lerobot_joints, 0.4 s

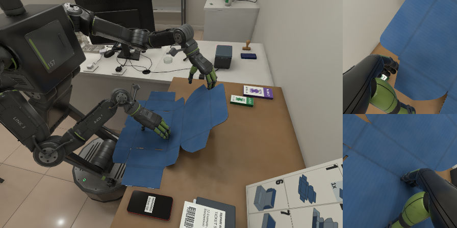R joints 30 19 -47 105 7 -86 49, 493 -73 15, 2 0 -100, 100 0 2, 96, tips 15 -13 123, 21 106 124, 4 109 124, -13 107 122, -28 104 102. L joints 63 18 -42 66 44 -75 7, 659 127 142, -4 0 -100, -93 37 4, 83, tips 15 3 125, 21 -94 125, 4 -96 125, -12 -96 122, -28 -97 106. Torso joints 423. Base. Camera 708 -509 609, -20 67 -72, 97 24 -6
{"right_j1.pos": 30.3, "right_j2.pos": 18.5, "right_j3.pos": -47.1, "right_j4.pos": 104.6, "right_j5.pos": 6.7, "right_j6.pos": -85.7, "right_j7.pos": 48.9, "right_grip.pos": 100, "right_thumb_x.pos": 15.1, "right_thumb_y.pos": -12.7, "right_thumb_z.pos": 122.8, "right_index_x.pos": 21.0, "right_index_y.pos": 106.3, "right_index_z.pos": 124.0, "right_middle_x.pos": 4.1, "right_middle_y.pos": 108.6, "right_middle_z.pos": 124.4, "right_ring_x.pos": -12.5, "right_ring_y.pos": 106.7, "right_ring_z.pos": 121.6, "right_little_x.pos": -28.2, "right_little_y.pos": 104.4, "right_little_z.pos": 102.2, "left_j1.pos": 63.1, "left_j2.pos": 17.7, "left_j3.pos": -42.3, "left_j4.pos": 65.6, "left_j5.pos": 44.4, "left_j6.pos": -74.8, "left_j7.pos": 7.5, "left_grip.pos": 86, "left_thumb_x.pos": 15.1, "left_thumb_y.pos": 2.5, "left_thumb_z.pos": 124.6, "left_index_x.pos": 21.1, "left_index_y.pos": -94.4, "left_index_z.pos": 125.1, "left_middle_x.pos": 3.9, "left_middle_y.pos": -95.9, "left_middle_z.pos": 125.5, "left_ring_x.pos": -12.4, "left_ring_y.pos": -96.2, "left_ring_z.pos": 121.6, "left_little_x.pos": -28.1, "left_little_y.pos": -96.8, "left_little_z.pos": 105.8, "t1.pos": 422.7, "forward.pos": 0.0, "left.pos": 0.0, "turn_left.pos": 0.0}

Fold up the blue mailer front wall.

{"right_j1.pos": 30.3, "right_j2.pos": 18.5, "right_j3.pos": -47.0, "right_j4.pos": 104.5, "right_j5.pos": 6.9, "right_j6.pos": -85.8, "right_j7.pos": 48.9, "right_grip.pos": 100, "right_thumb_x.pos": 14.8, "right_thumb_y.pos": -12.7, "right_thumb_z.pos": 123.1, "right_index_x.pos": 21.0, "right_index_y.pos": 105.3, "right_index_z.pos": 124.0, "right_middle_x.pos": 3.6, "right_middle_y.pos": 107.1, "right_middle_z.pos": 125.0, "right_ring_x.pos": -12.6, "right_ring_y.pos": 106.7, "right_ring_z.pos": 121.6, "right_little_x.pos": -28.2, "right_little_y.pos": 104.3, "right_little_z.pos": 102.2, "left_j1.pos": 63.0, "left_j2.pos": 17.7, "left_j3.pos": -42.4, "left_j4.pos": 65.6, "left_j5.pos": 43.8, "left_j6.pos": -74.0, "left_j7.pos": 7.2, "left_grip.pos": 86, "left_thumb_x.pos": 15.2, "left_thumb_y.pos": 2.8, "left_thumb_z.pos": 124.8, "left_index_x.pos": 20.7, "left_index_y.pos": -95.7, "left_index_z.pos": 125.4, "left_middle_x.pos": 3.9, "left_middle_y.pos": -96.0, "left_middle_z.pos": 125.5, "left_ring_x.pos": -12.4, "left_ring_y.pos": -96.1, "left_ring_z.pos": 121.6, "left_little_x.pos": -28.1, "left_little_y.pos": -96.8, "left_little_z.pos": 105.8, "t1.pos": 422.7, "forward.pos": 0.0, "left.pos": 0.1, "turn_left.pos": 0.0}
